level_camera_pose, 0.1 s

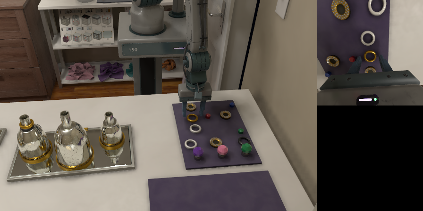R 128 729 846, 1 100 0, -100 1 -8, 53. Base. Camera 769, 0 63 77, 100 0 0
R532682461501600500400501492053 B500500500

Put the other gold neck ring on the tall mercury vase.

R532686461
